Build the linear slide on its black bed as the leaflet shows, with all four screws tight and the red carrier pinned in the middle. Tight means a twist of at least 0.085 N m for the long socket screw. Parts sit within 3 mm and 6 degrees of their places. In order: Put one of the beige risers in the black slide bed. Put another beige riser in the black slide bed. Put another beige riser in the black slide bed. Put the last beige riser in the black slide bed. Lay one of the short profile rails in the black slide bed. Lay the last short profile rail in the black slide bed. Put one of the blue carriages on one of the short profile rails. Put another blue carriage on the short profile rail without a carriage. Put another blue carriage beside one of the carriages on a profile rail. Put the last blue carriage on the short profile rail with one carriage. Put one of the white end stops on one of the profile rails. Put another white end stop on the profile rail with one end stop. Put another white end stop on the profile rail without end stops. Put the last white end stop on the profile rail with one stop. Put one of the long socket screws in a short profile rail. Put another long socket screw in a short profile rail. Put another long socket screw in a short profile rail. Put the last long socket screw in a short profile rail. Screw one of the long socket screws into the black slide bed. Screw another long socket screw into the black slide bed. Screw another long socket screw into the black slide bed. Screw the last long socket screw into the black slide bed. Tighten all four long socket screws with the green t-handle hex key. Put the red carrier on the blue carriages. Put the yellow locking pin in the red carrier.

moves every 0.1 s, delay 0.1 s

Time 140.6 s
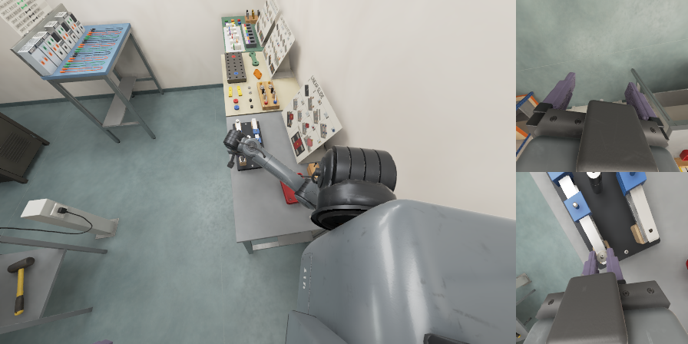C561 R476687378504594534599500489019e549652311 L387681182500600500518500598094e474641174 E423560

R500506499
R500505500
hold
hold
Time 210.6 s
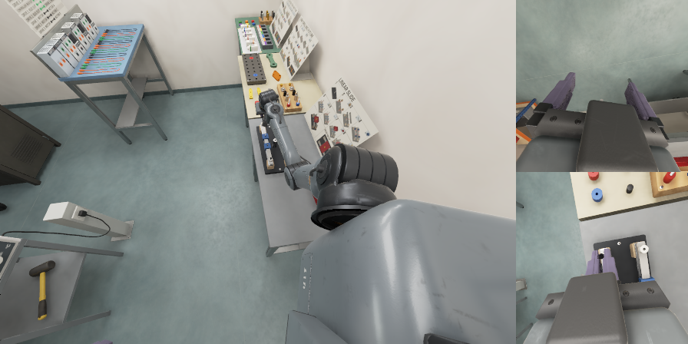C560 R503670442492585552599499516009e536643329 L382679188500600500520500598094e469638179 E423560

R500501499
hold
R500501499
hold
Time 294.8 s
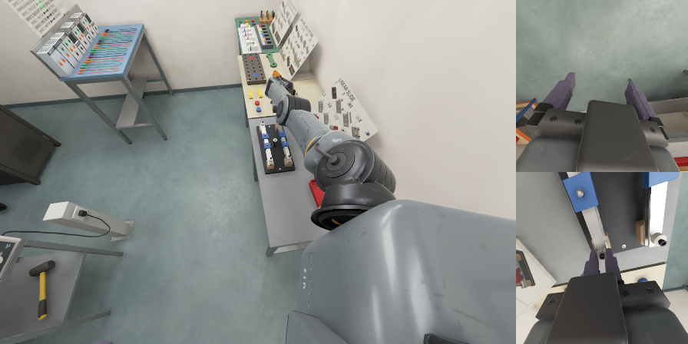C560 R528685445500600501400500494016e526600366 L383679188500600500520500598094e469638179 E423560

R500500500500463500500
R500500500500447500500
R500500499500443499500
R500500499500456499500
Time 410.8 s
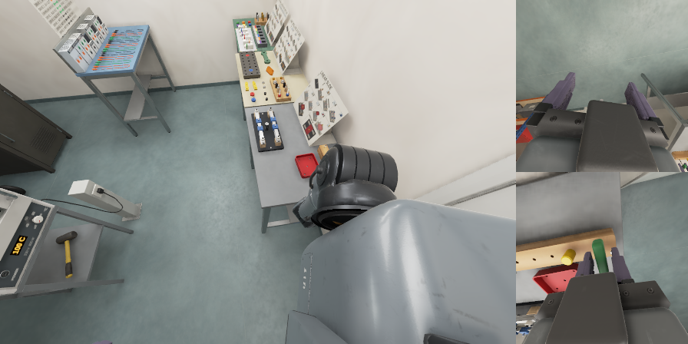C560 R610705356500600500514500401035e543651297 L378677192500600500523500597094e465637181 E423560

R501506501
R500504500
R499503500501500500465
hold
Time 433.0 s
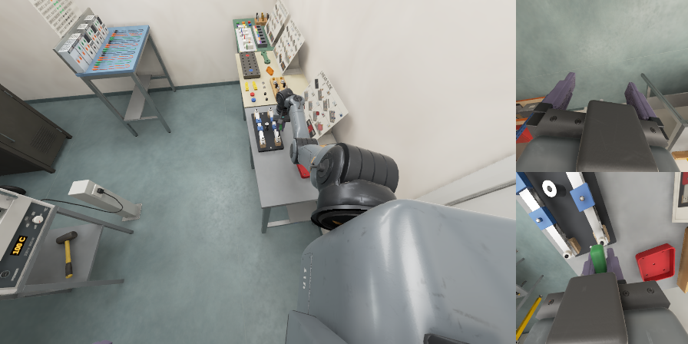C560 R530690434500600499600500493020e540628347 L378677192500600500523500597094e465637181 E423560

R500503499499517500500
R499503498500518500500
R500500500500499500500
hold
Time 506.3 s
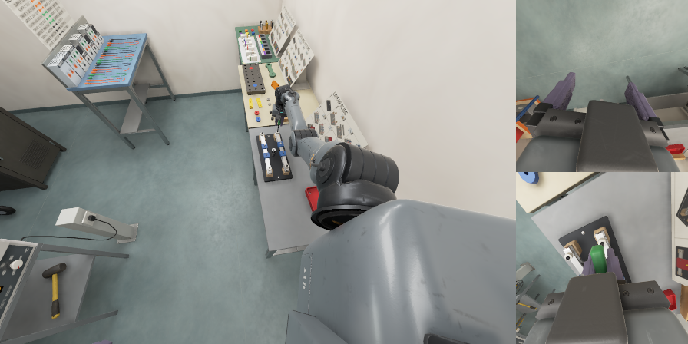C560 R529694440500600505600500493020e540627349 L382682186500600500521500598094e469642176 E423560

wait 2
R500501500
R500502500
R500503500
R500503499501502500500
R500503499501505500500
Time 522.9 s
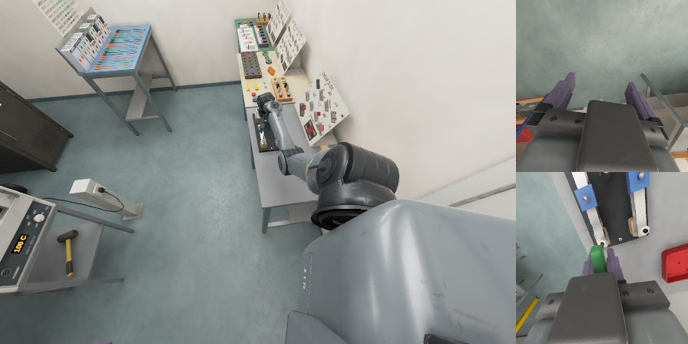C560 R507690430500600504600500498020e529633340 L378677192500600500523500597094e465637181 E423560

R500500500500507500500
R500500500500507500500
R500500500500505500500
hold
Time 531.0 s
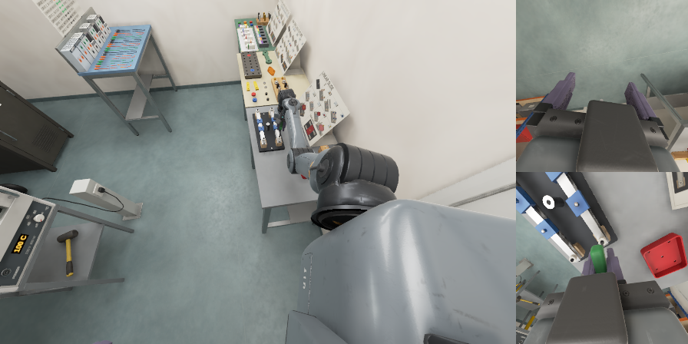C560 R531688433500600503597500476020e537634341 L378677192500600500523500597094e465637181 E423560

R500502500
hold
R500502500
R500502500
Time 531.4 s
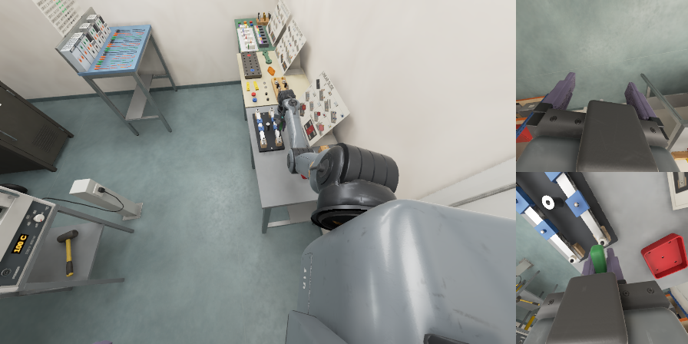C560 R531689433500600503597500476020e537634341 L378677192500600500523500597094e465637181 E423560

R500501500
R500502500
hold
hold
hold
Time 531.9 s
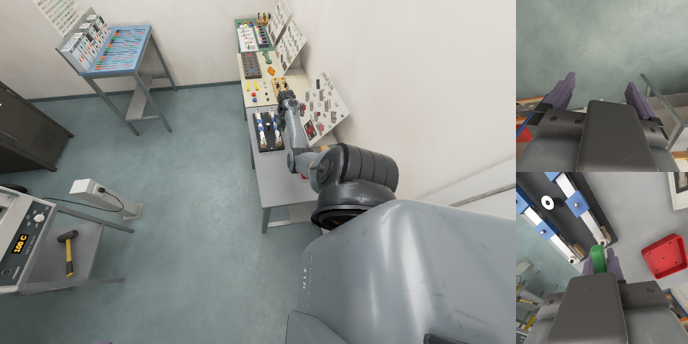C560 R531689433500600503597500476020e537633341 L378677192500600500523500597094e465637181 E423560

R500500499
hold
R500500500
hold
hold
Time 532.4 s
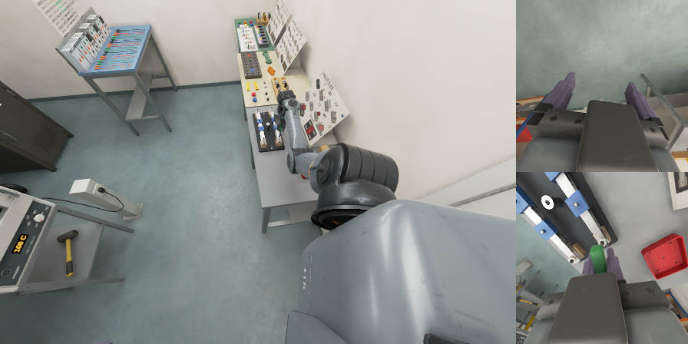C560 R531689433500600503597500476020e537634341 L378677192500600500523500597094e465637181 E423560

hold
R500501500
R500502500
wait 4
R500502499
hold
hold
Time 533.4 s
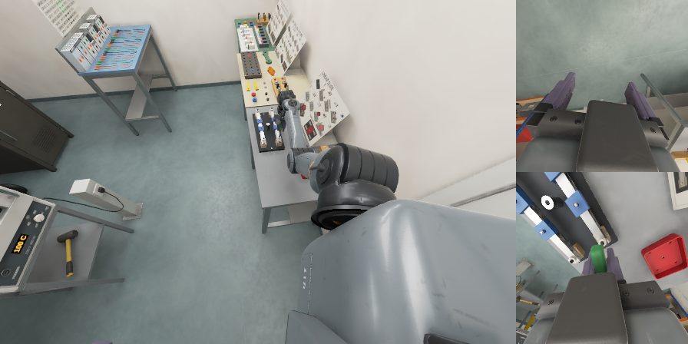C560 R531689433500600503597500476020e537634341 L378677192500600500523500597094e465637181 E423560

R500502500
hold
R500503500
R500502500
R500502500
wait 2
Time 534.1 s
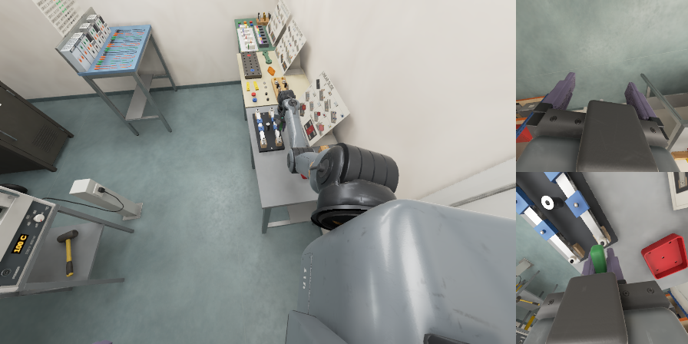C560 R531689433500600503597500476020e537633341 L378677192500600500523500597094e465637181 E423560

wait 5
R499503499
hold
R499502499
hold
R500502499
R500503499
hold
R501503499
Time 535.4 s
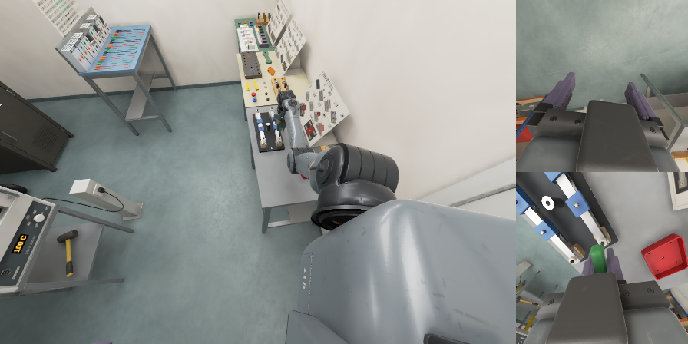C560 R531689433500600503597500476020e537633341 L378677192500600500523500597094e465637181 E423560

R501502499
hold
hold
R500503499
hold
hold
R500502499
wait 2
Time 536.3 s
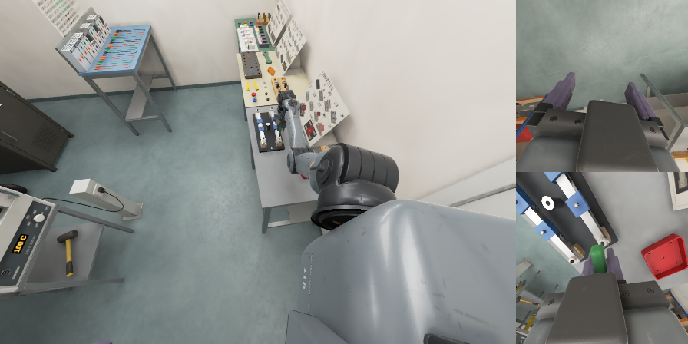C560 R531689433500600503597500476020e537634341 L378677192500600500523500597094e465637181 E423560

R500503499
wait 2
R500500500
R500499500
R499498499501500499500
R499497499
R500498499
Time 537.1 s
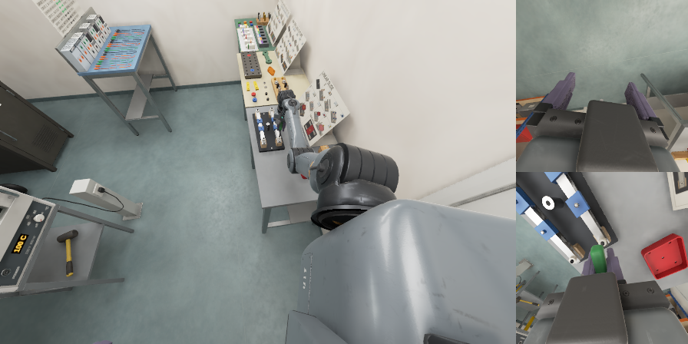C560 R531688433501600504597500476020e537634341 L378677192500600500523500597094e465637181 E423560

hold
hold
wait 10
R501500500
hold
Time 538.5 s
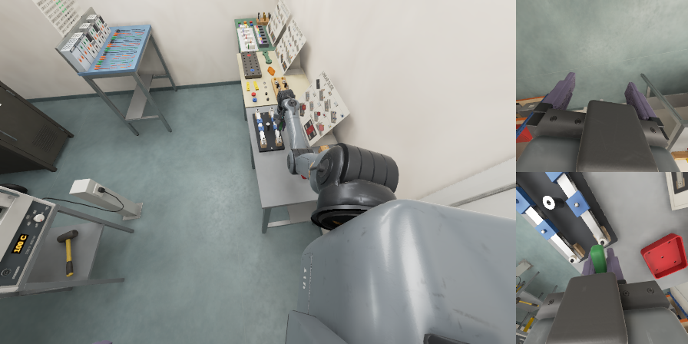C560 R531688433501600504597500476020e538634341 L378677192500600500523500597094e465637181 E423560

hold
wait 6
R499500500
hold
hold
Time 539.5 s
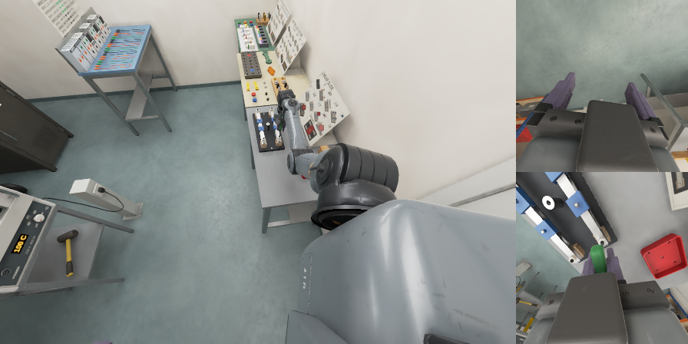C560 R531688433501600504597500476020e538634341 L378677192500600500523500597094e465637181 E423560

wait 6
R500502500
R500503500
R501503500
R501502500
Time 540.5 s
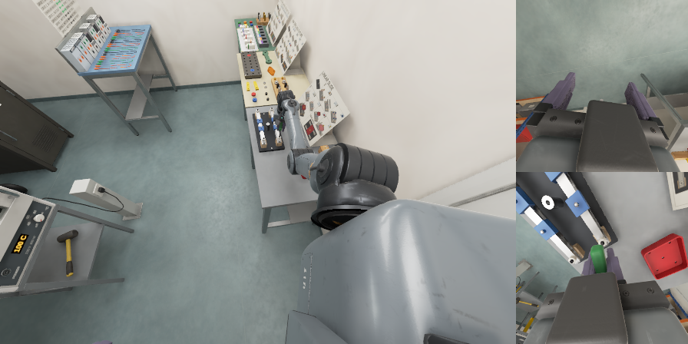C560 R531689433501600504597500476020e538634341 L378677192500600500523500597094e465637181 E423560

R500503500
R500503499
hold
R500500500
hold
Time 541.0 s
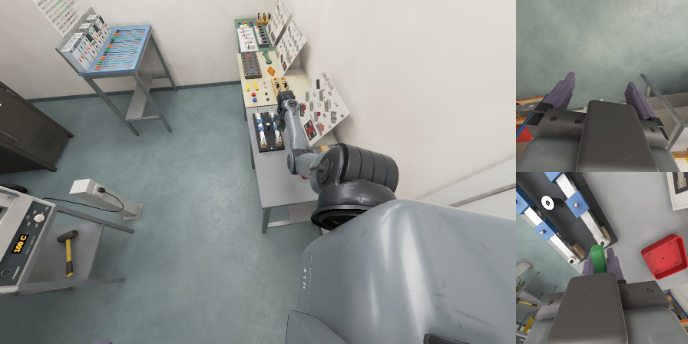C560 R531689433501600504597500476020e538634341 L378677192500600500523500597094e465637181 E423560

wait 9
R500501500
R500502500
R500503500
R500503500500502500500
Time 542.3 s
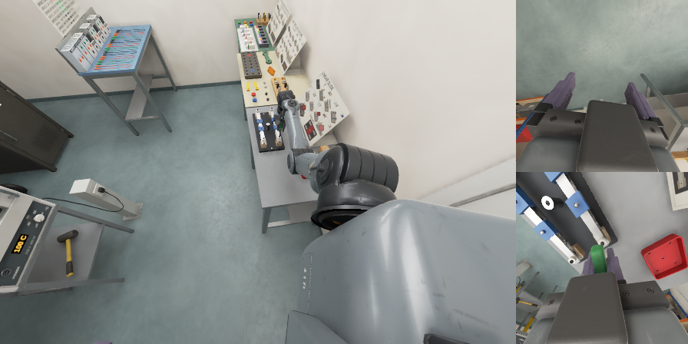C560 R531689433501600504597500476020e538634341 L378677192500600500523500597094e465637181 E423560

R500502500500505500500
R500502499500507500500
R500502499501508500500
R499502499500508500500
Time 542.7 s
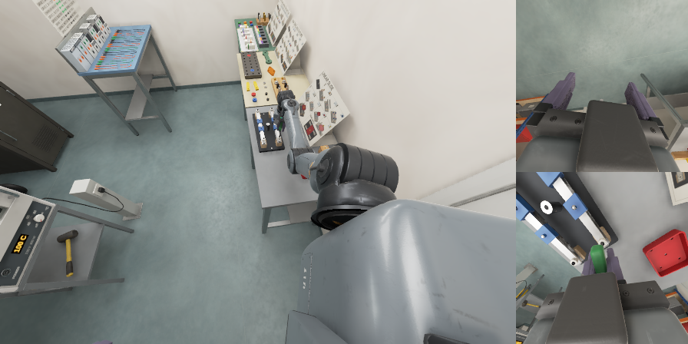C560 R531689433502600504594500467020e537634341 L378677192500600500523500597094e465637181 E423560

R500502499500508501500
R500502499500508501500
R499503499500508500500
R500503499500508500500
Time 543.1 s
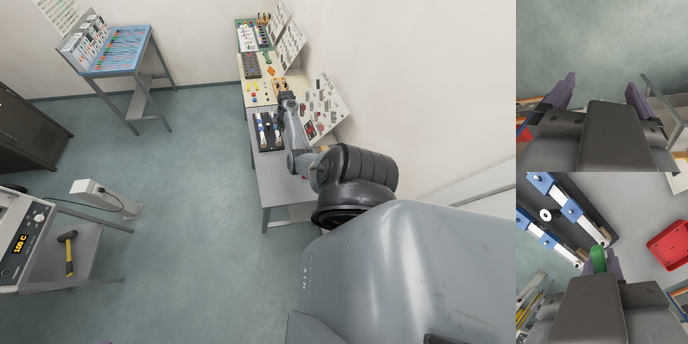C560 R531689433501600504590501457020e537634341 L378677192500600500523500597094e465637181 E423560

R500503499500508501500
R500502499500508501500
R500502499500508500500
R500503498500508500500
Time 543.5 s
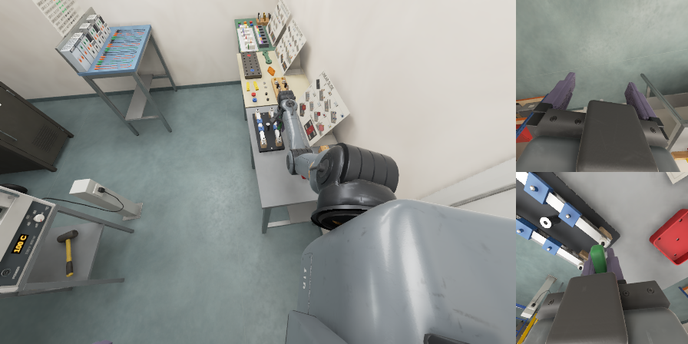C560 R531689433501600504585501447020e537634340 L378677192500600500523500597094e465637181 E423560

R500503498500508500500
R499503499499508500500
R499503499499508500500
R500503498500508501500
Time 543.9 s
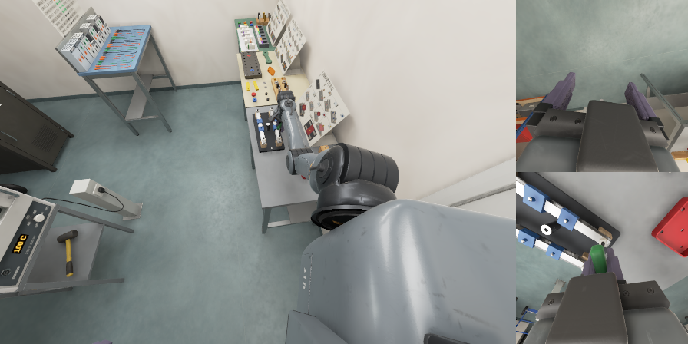C560 R531689433502600504577501436020e537634341 L378677192500600500523500597094e465637181 E423560

R500502498500508501500
R500503498500508500500
R500503499499508500500
R500503499499508501500
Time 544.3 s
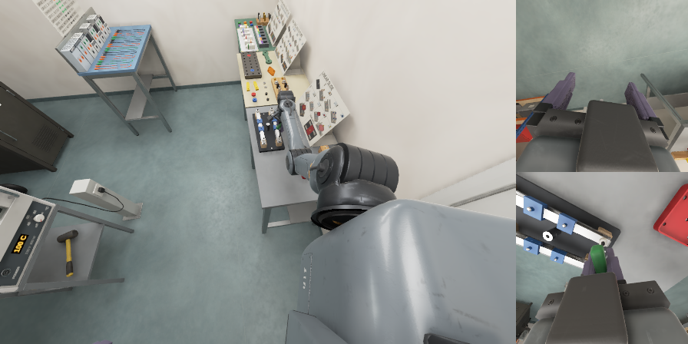C560 R531689433502600504568502427020e536634341 L378677192500600500523500597094e465637181 E423560

R499502499500508500500
R499502499500508500500
R500503499500508501500
R500503499500508501500
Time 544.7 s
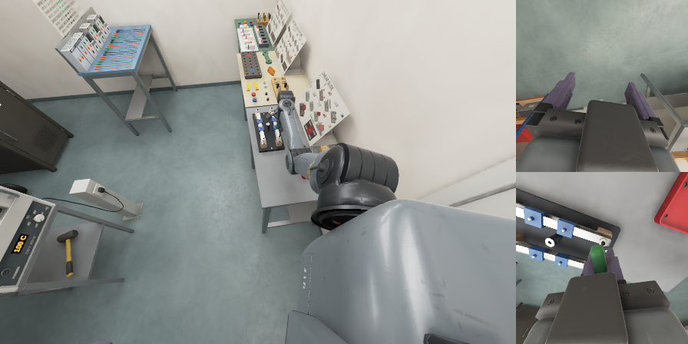C560 R531689433501600504559502419020e536634341 L378677192500600500523500597094e465637181 E423560

R500502499500509500500
R499502498500508500500
R499502498500508500500
R499503499499508500500
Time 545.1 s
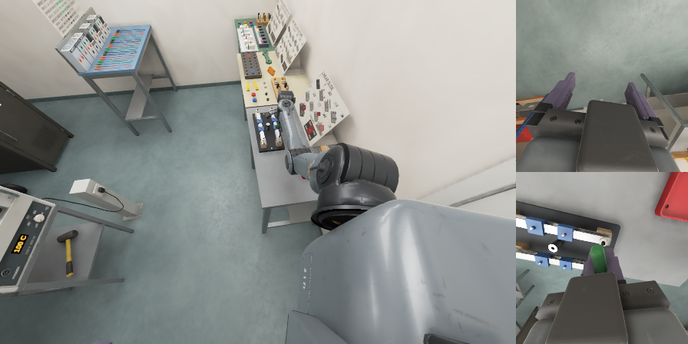C560 R531689433502600504548503412020e536634341 L378677192500600500523500597094e465637181 E423560

R500503500499508501500
R500502499500508501500
R500502499500508500500
R500503498500508500500
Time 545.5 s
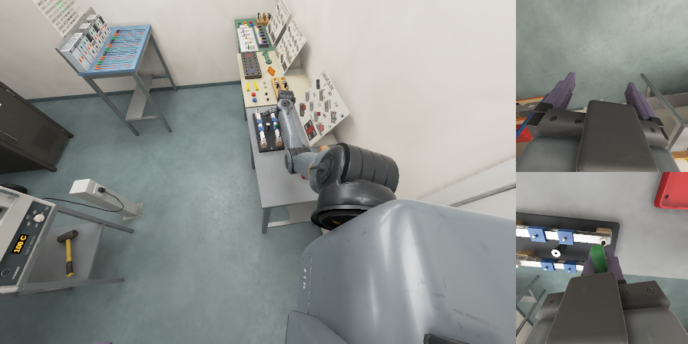C560 R531689433501600503537503407020e535633342 L378677192500600500523500597094e465637181 E423560

R500503498500508500500
R500503498500508500500
R499503498500508500500
R500503499499508501500
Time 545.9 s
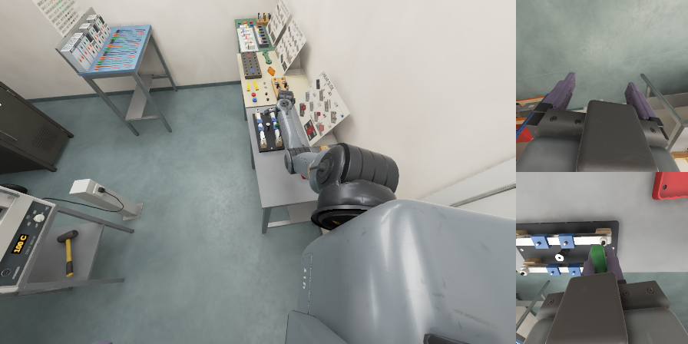C560 R531689433502600504526503403020e535633341 L378677192500600500523500597094e465637181 E423560

R500502499499508501500
R500503499500508500500
R500503499500508500500
R499503498500508500500
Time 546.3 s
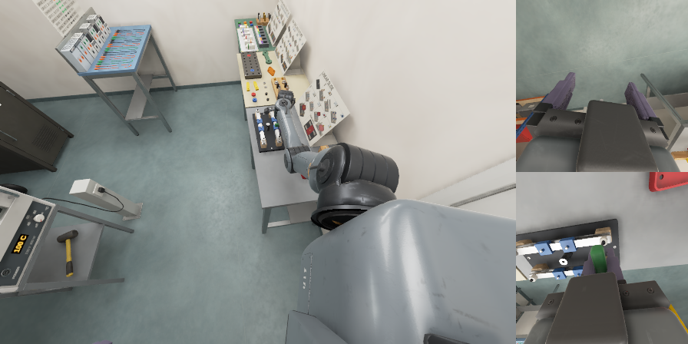C560 R531689433501600503514503401020e534633342 L378677192500600500523500597094e465637181 E423560

R499503498500508500500
R500502498500508501500
R500503499499508501500
R499503499499508500500
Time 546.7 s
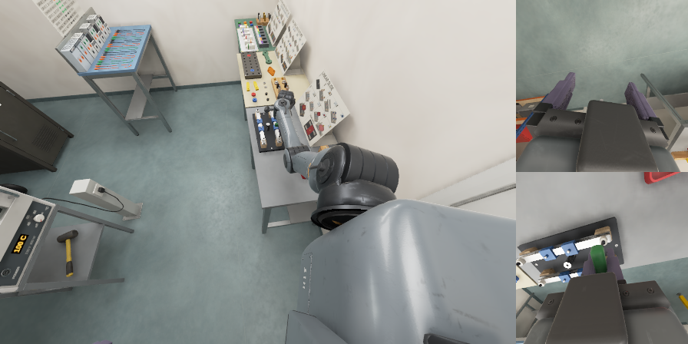C560 R531689433501600503502503400020e534632343 L378677192500600500523500597094e465637181 E423560

R499503499500508500500
R500502499500508501500
R500502499500508501500
R500503499500508500500
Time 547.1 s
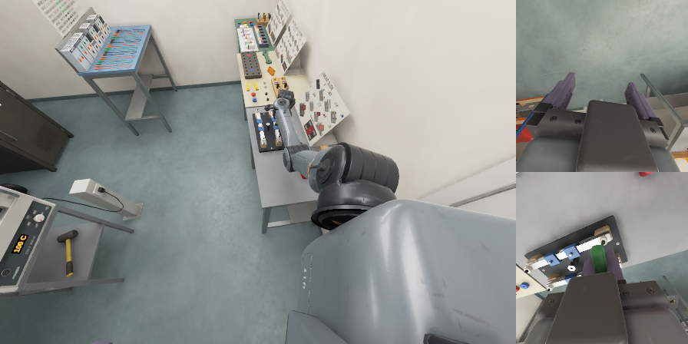C560 R531689433501600503489503401020e533632343 L378677192500600500523500597094e465637181 E423560

R500503499500508500500
R500502499500508500500
R499502499500508500500
R499502499500508500500
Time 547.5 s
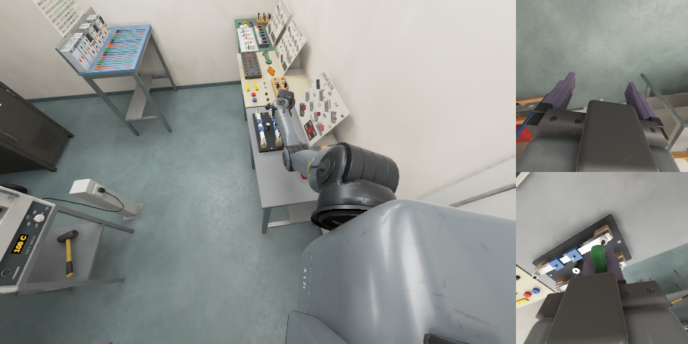C560 R531689433501600503477503403020e533631343 L378677192500600500523500597094e465637181 E423560

R500503499500508501500
R500502499500508501500
R500502499500508500500
R500502499500509500500
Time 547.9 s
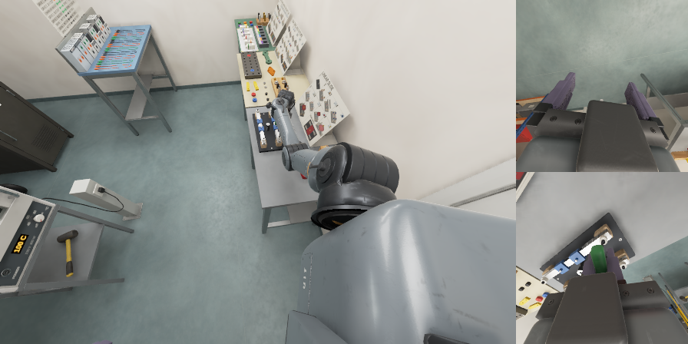C560 R531689433501600503467503406020e533631344 L378677192500600500523500597094e465637181 E423560

R499502499499508500500
R499503499499508500500
R500502499500508501500
R500503499500508501500
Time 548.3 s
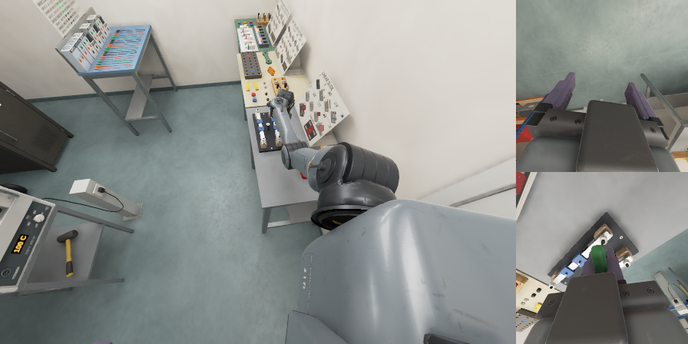C560 R531689433501600503454503411020e532630345 L378677192500600500523500597094e465637181 E423560

R500503499500508500500
R500502498500508500500
R499502498500508500500
R499503499500508500500
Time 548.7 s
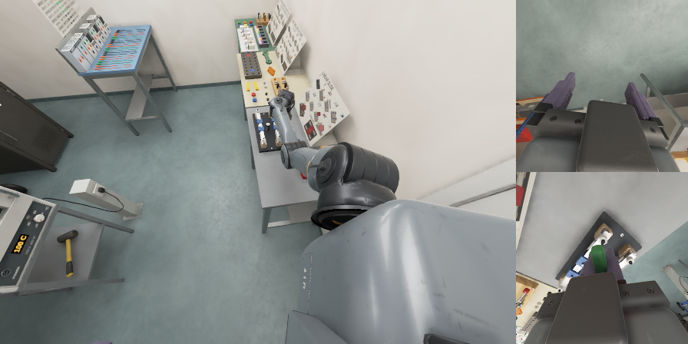C560 R531689433501600503445503416020e531630345 L378677192500600500523500597094e465637181 E423560

R500503500499508501500
R500502499500508501500
R500502499500508500500
R500502499500508500500
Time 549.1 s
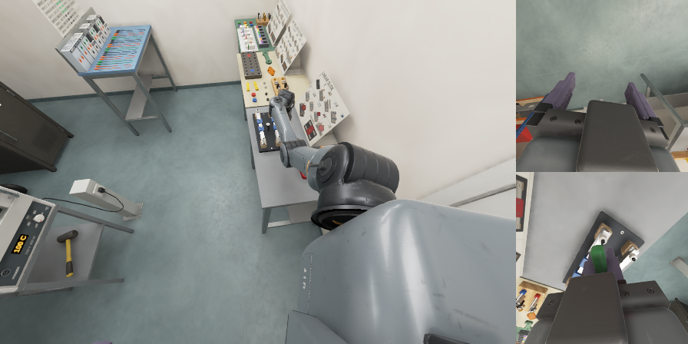C560 R531689433501600503434503425020e531629346 L378677192500600500523500597094e465637181 E423560

R500503499500508501500
R499502499500508500500
R500502498500508500500
R500502498500508501500
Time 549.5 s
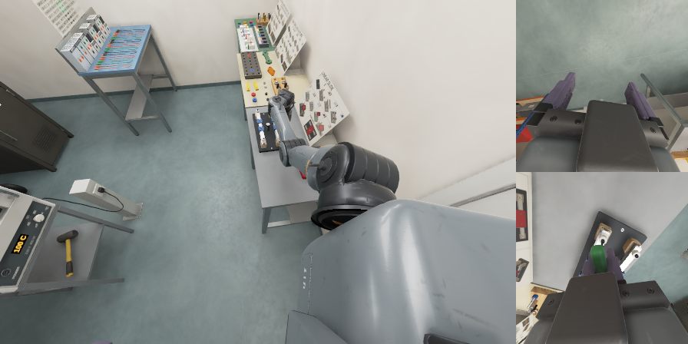C560 R531689433501600503426503433020e530628347 L378677192500600500523500597094e465637181 E423560

R500502499499508501500
R499503499499508500500
R499503499500508500500
R499502499500508500500
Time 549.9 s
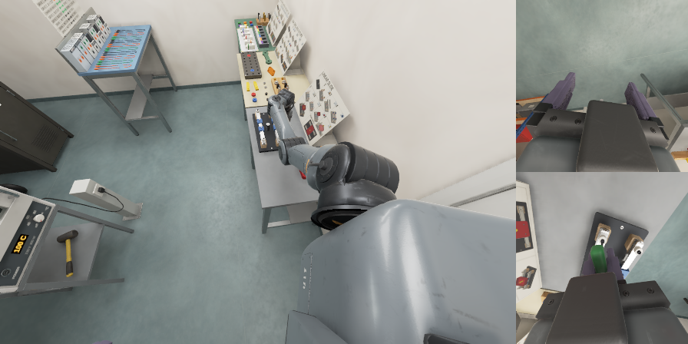C560 R531689433501600503419502442020e529627348 L378677192500600500523500597094e465637181 E423560

R499502499500508500500
R500502499500508501500
R500503499500508501500
R500502499500508500500
